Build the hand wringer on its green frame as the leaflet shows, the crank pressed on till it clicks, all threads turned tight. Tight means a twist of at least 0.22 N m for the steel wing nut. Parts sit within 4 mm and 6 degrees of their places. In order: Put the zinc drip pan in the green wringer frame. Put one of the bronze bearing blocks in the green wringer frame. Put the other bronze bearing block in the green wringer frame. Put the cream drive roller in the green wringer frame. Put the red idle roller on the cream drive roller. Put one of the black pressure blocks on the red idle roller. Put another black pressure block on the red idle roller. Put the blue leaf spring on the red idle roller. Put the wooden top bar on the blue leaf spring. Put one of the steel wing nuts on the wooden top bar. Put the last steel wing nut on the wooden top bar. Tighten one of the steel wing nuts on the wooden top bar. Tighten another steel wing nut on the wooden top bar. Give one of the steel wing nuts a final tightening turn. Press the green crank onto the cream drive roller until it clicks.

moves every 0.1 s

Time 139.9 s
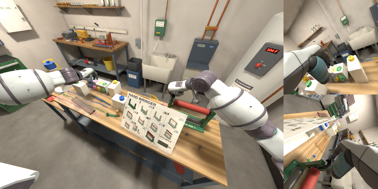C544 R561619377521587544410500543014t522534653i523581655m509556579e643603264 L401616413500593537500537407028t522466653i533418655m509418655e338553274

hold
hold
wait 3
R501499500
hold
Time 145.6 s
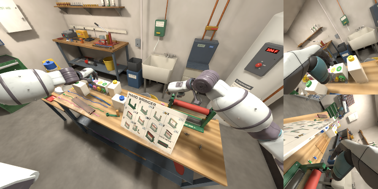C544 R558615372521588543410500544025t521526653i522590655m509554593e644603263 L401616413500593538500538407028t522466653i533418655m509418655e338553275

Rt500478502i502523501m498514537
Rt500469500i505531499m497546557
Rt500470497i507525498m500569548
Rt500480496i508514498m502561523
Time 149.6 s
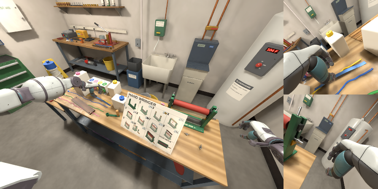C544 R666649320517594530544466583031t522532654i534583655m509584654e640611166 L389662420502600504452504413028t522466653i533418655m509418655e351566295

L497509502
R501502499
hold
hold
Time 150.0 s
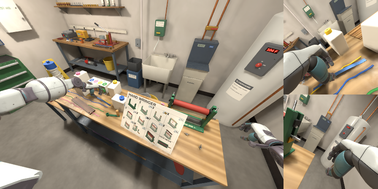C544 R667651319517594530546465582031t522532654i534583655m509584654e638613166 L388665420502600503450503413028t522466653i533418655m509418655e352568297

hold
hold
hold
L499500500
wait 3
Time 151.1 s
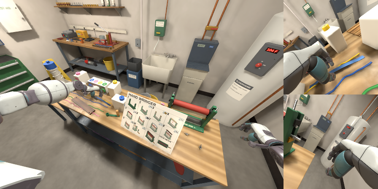C544 R667651319517594530546466582031t522532654i534583655m509584654e638613166 L388671419502600503452503412028t522466653i533418655m509418655e353570296

L500515499500499500500
L501512500
L501509500
L500507500
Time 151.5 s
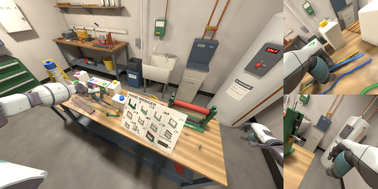C544 R667651319517594530546465582031t522532654i534583655m509584654e638613166 L389677418502600503453503412028t522466653i533418655m509418655e354573297

hold
L500504500t499500500
hold
hold
L500498500
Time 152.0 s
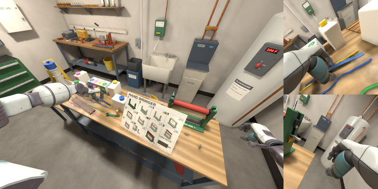C543 R667651319517594530546465582031t522532654i534583655m509584654e638613166 L389677419502600502453503412028t522466653i533418655m509418655e354573298

L499494500t499498500i500503500m500502500
L499493501501500500500t500495500i500506500m500505500
Lt500495500i500506500m500505500
Lt500495500i500506500m500506500
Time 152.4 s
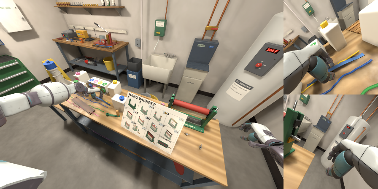C544 R667651319517594530546465582031t522532654i534583655m509584654e638613166 L388675419501600503453503412019t521462653i533423655m509422655e354572297

Lt500495500m500505500
Lt500499500i500502500m500501500
Lt500496499i500503499m500502499
R500500500 Lt501492497i500505498m500504498
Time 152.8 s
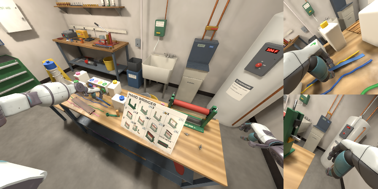C544 R667651319517594530546465582031t522532654i534583655m509584654e638613166 L389675419501600503453503412011t521458653i534427655m509426654e354572297

L500499500t501490497i499506498m500505498
L500493500t501490497i499506498m499505498
L500487500m499505498e497490499
L500485500
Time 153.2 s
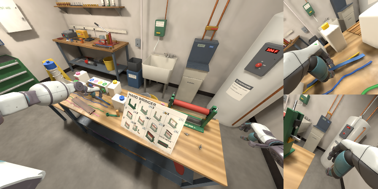C544 R667651319517594530546465582031t522532654i534583655m509584654e638614166 L389672419502600503453504412009t521457652i534428654m509428654e353571297

L500486500
L500493499
hold
hold
hold
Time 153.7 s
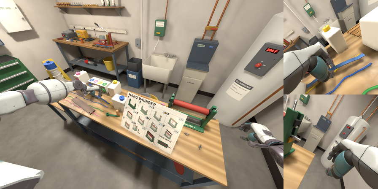C544 R667651319517594530546465582031t522532654i534583655m509584654e638614166 L389669419501600503453503412009t521457652i534428654m509428654e352569296

L502485501499500499500
L505469503
L508455504499500498500
L511452502498500497500
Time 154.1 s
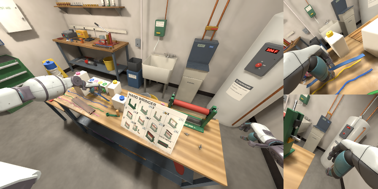C544 R667651319517594530546465582031t522532654i534583655m509584654e638614166 L391658420503600502453503412009t521457652i534428654m509428654e350565295

L516450501e494481497
L523453498499499498500e495481498
L532460494e496485498
L538466490e498488500
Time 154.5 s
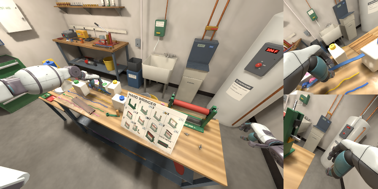C544 R667651319517594530546465582031t522532654i534583655m509584654e638613166 L401637419506600501454504411009t521457652i534428654m509428654e348557293

L544474487e499491501
L547477486500499500500e501493503
L548483485e503496505
L549484485500500500500e505496508
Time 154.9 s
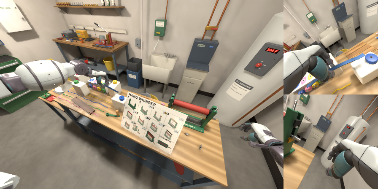C544 R667651319517594530546465582031t522532654i534583655m509584654e638613166 L421627413506600501455504411009t521457652i534428654m509428654e348554294

L549487484500500501500e507497510
L550489484e508499512
L550487485501499500500e510500514
L550490484500499501500e512501516
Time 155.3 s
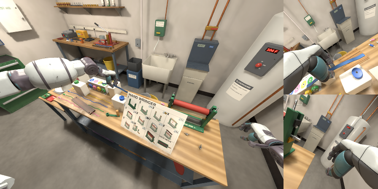C544 R667651319517594530546466582031t522532654i534583655m509584654e638613166 L442622406505600502456504410009t521457652i534428654m509428654e352553300

L550488484e514500518
L550491484501500501500e516501520
L550493484e519503522
L551491484501499500500e521502523
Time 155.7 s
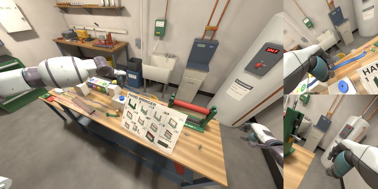C544 R667651319517594530546466582031t522532654i534583655m509584654e638613166 L465618400504600503456504410009t521457652i534428654m509428654e359554308

L550491484e524502524
L550493483500499501500e526503525
L550493483e529502526
L550494483500499501500e531502526
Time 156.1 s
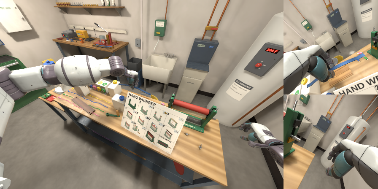C544 R667651319517594530546465582031t522532654i534583655m509584654e638613166 L487615393503600503458504410009t521457652i534428654m509428654e370555319

L551495482e533503526
L551495482501499500500e536503526
L550496482e538503525
L550495482501499500500e540503524
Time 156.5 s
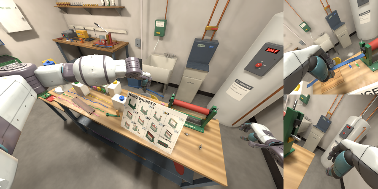C544 R667651319517594530546466582031t522532654i534583655m509584654e638613166 L509613386502600504459505409009t521457652i534428654m509428654e385556330

L550495483e543502523
L550497483t500491498e546502522
L551498483500499501500e547502520
L551498483e550503518
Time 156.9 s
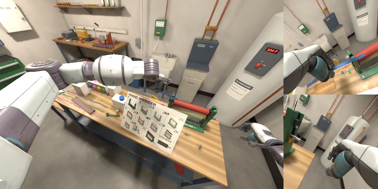C544 R667651319517594530546466582031t522532654i534583655m509584654e638613166 L531612379502600504460505408009t521457653i534429654m509428654e405557340

L551498483501499500500t501492498e550502516
L551501483t501493498i499504499m500503499e550503514
L551502485t501494498e551503511
L551502486i499503499e552503508
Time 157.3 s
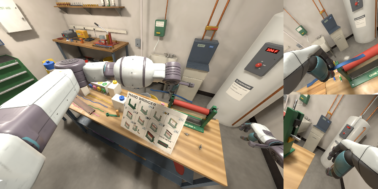C544 R667651319517594530546466582031t522532654i534583655m509584654e638613166 L553612372501600505461505408009t521457653i533428654m509427654e427558347

L551504487t500495499m500503499e552504506
L551506487i500503499e552506503
L550506488e551505501
L548506489501501500500m500502499e548504498
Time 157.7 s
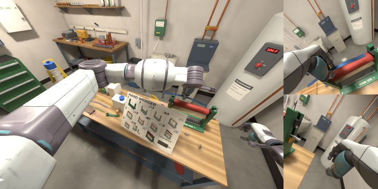C544 R667651319517594530546465582031t522532654i534583655m509584654e638613166 L576614367501600505461505408009t521458653i534429654m509427654e450560348

L540507490t501496499e539505497
L530503492500501499500i499502500e528503497
L515502496500501499500t501497499m500501499
hold
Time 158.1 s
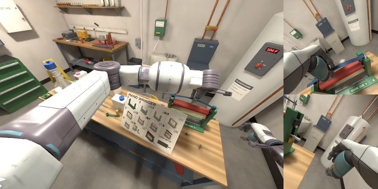C544 R667651319517594530546466582031t522532654i534583655m509584654e638613166 L589616364501600505460505409010t521458653i533429655m509427654e463561347

Lt501498499i500501499
Lm500501500
L501500500t501496499
L504502500500499500500t501493498i500503499m500503499
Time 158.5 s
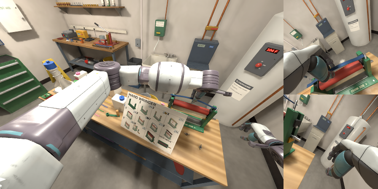C544 R667651319517594530546465582031t522532654i534583655m509584654e638613166 L589616364501600505460505409010t521459653i533428654m509427654e463562347

L507504500500498500500t501490497i499505499m499504498
L508505500501497501500t502490498m499505498
L509504500501497501500t503491498
L507502499i500503499
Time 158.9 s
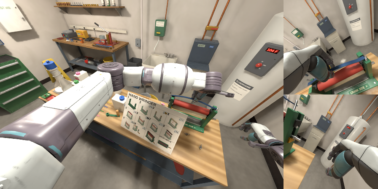C544 R667651319517594530546465582031t522532654i534583655m509584654e638613166 L592618365500600506463506407009t519457653i533430654m509427654e467563346

Lt504493498i500502499m500504498
Lt504494498
Lt504495499i500501500m500503499
hold
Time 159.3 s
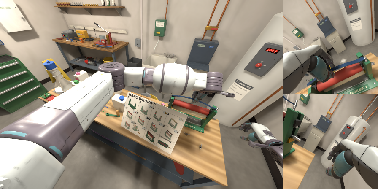C544 R667651319517594530546465582031t522532654i534583655m509584654e638613166 L592618365500600506463506407009t520458653i533429654m509427654e468563346

L504502498501499501500t504493498i500502499m500504498
L506503498503497501500
L506503498503497501500t503494499m500504498
L506503498503497502500t503493498m500505498
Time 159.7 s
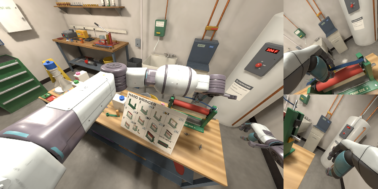C544 R667651319517594530546466582031t522532654i534583655m509584654e638613166 L593619364499600509466508406009t521458653i534430654m509426654e471563346

L505502499503497502500t503490498i499503500m499506498
L506502499503497501500
L505502499504496502500i499502499m499505498
L504503499503496502500t501498500i500502499m500503499
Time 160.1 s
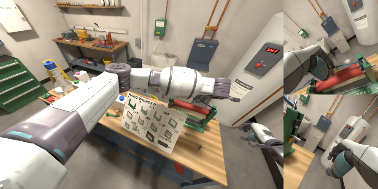C544 R667651319517594530546465582031t522532654i534583655m509584654e638613166 L595620364495599513471511405000t523450651i533432654m508430653e476563345

L504504499503497501500t500502501i500501500m500501500
L502505500502498501500t499504501i501500501m500499501
L501506500t498502501
L500506500t498505501i501494501m501496502
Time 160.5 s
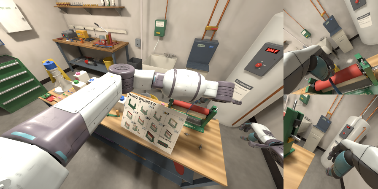C544 R667651319517594530546465582031t522532654i534583655m509584654e638613166 L596622364493599516473513405001t522453652i533432654m508431653e479564344

Lt499504501e500498500
hold
Li500499500m500499500
hold
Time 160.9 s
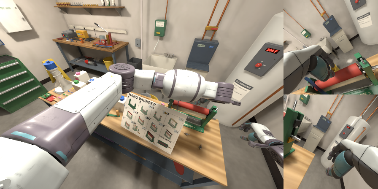C543 R667651319517594530546465582031t522532654i534583655m509584654e638613166 L596623364493599516473513405009t521457653i534427655m509428655e479563344

hold
hold
hold
hold
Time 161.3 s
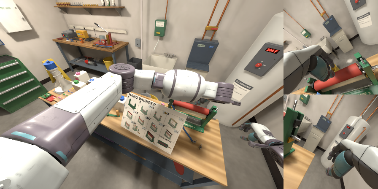C544 R667651319517594530546465582031t522532654i534583655m509584654e638613166 L596623364493599516473513405009t521457653i534427655m509427654e479563344

hold
hold
hold
hold
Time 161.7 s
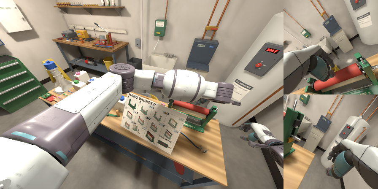C544 R667651319517594530546465582031t522532654i534583655m509584654e638613166 L596623364493599516473513405009t521457653i534427655m509427654e479563344

hold
L500506500
L500511500
L500512500
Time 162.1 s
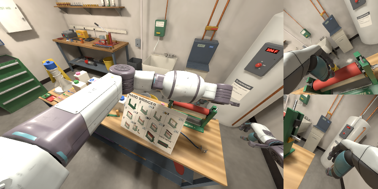C543 R667651319517594530546466582031t522532654i534583655m509584654e638613166 L596626364493599516473513405009t521457653i534427655m509427654e479565344

L500508500
L500505500
hold
hold
